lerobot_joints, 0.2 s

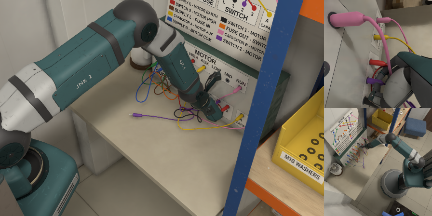R joints 31 67 86 -8 121, 660 -329 872, 88 8 -47, -34 -59 -73, 0, tips 18 35 105, 18 56 109, 6 45 65. Torso joints 759. Base. Camera -256 -394 1717, 69 19 -70, 28 -96 1
{"j1.pos": 30.5, "j2.pos": 66.6, "j3.pos": 85.8, "j4.pos": -7.7, "j5.pos": 121.1, "grip.pos": 0, "thumb_x.pos": 17.8, "thumb_y.pos": 35.4, "thumb_z.pos": 105.4, "index_x.pos": 18.5, "index_y.pos": 55.9, "index_z.pos": 108.7, "middle_x.pos": 6.3, "middle_y.pos": 45.0, "middle_z.pos": 65.3, "t1.pos": 759.4, "forward.pos": 0.0, "left.pos": 0.0, "turn_left.pos": 0.0}

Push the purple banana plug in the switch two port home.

{"j1.pos": 30.5, "j2.pos": 66.7, "j3.pos": 84.8, "j4.pos": -7.4, "j5.pos": 120.5, "grip.pos": 0, "thumb_x.pos": 19.8, "thumb_y.pos": 52.9, "thumb_z.pos": 95.4, "index_x.pos": 22.8, "index_y.pos": 36.5, "index_z.pos": 95.1, "middle_x.pos": 6.3, "middle_y.pos": 45.0, "middle_z.pos": 63.1, "t1.pos": 759.6, "forward.pos": -0.1, "left.pos": 0.0, "turn_left.pos": 0.0}
